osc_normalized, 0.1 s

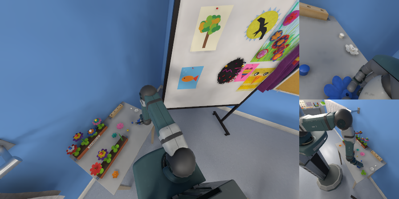R 552 66 19, 4 20 -98, 98 -19 0, 4, tips 18 32 106, 18 59 108, 7 43 71. Base. Camera 15 147 962, 64 -21 -74, -32 -95 0

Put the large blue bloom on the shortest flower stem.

[-0.031, 0.074, 0.106, 0.001, -0.001, 0.048, 1.00, 0.006, 0.007, -0.002, 0.004, -0.006, 0.002, 0.000, 0.000, 0.000, 0.000, 0.000, 0.000]
